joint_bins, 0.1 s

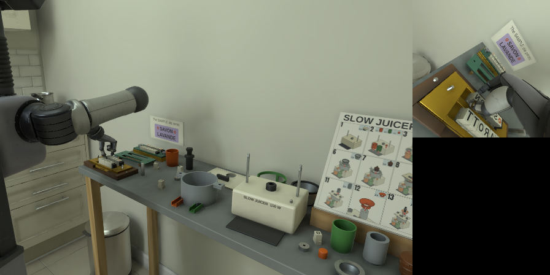R joints 100 23 65 110 -123 -83 117, 480 -4 886, -1 -2 -100, 92 -38 0, 8, tips 13 24 105, 13 52 106, 6 38 53, -8 36 47. Torso joints 766. Base. Camera -530 -792 1331, 91 30 -28, 32 -95 2

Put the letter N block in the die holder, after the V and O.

128 128 128 128 128 128 128 37 128 127 128 128 129 128 128 128 128 128 128 128 128 128 128 128
